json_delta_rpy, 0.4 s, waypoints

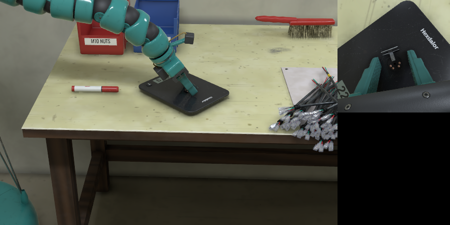R 809 -68 34, 53 23 -82, 39 -92 0, 45. Camera 805 -1392 731, -3 86 -51, 100 4 0

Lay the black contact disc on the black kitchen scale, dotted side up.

{"arm": {"position": {"x": -3.8, "y": -1.9, "z": 43.8}, "rotation": {"roll": -0.1, "pitch": -0.1, "yaw": 0.0}}}
